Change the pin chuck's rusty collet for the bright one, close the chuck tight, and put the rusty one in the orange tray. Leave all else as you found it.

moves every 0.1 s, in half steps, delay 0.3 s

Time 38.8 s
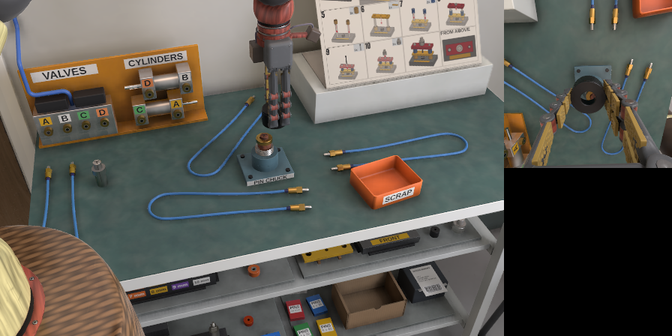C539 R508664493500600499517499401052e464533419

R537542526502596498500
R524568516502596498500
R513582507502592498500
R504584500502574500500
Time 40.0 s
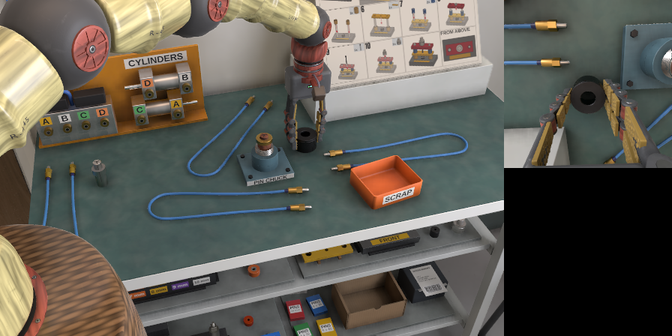C539 R525692506500600500403500476052e474573428

R499494494
hold
hold
hold
R497496494500500498510
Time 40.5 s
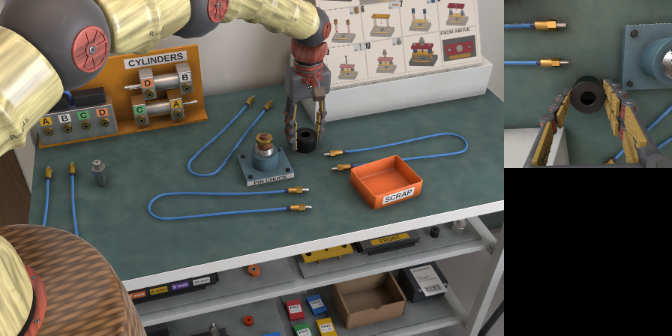C539 R525692506500600500403500476052e474573428

R498494496500500498508
R498494496500500500500
hold
hold
hold
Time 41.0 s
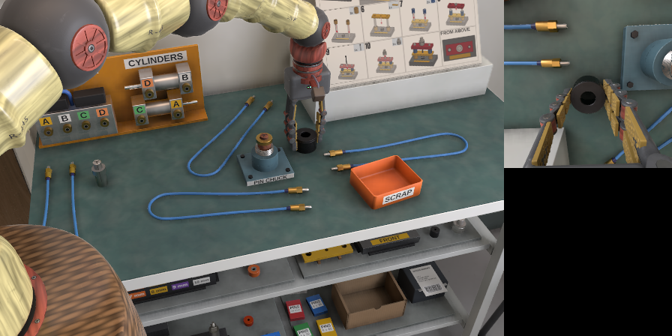C539 R525692506500600500403500476052e474573428

hold
hold
R498496496500500500504
hold
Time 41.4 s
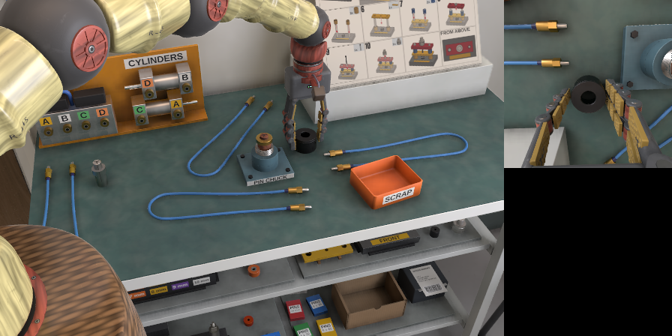C539 R525692506500600500403500476060e474573428

R500484496
R499462494
R498434496502506500464
R498410496500518500500
R491398491500532500500
